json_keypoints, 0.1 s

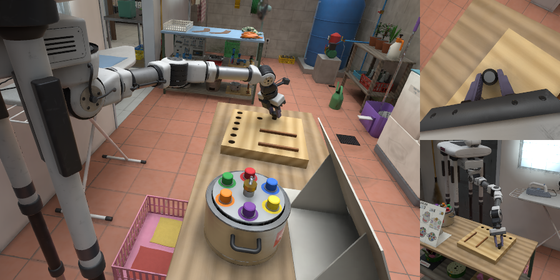R 1012 -209 69, 50 -14 -85, -25 -97 1, 32. Base. Camera -50 -595 570, 70 48 -52, 60 -80 7
{"arm": {"points": [951.0, -193.0, 171.7, 1018.2, -184.0, 69.3, 1005.1, -234.8, 69.6]}, "base": [0.0, 0.0, 0.000]}

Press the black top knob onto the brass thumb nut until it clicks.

{"arm": {"points": [951.0, -193.1, 183.7, 1017.0, -188.7, 81.3, 1006.3, -230.0, 81.5]}, "base": [-0.1, 0.0, 0.000]}
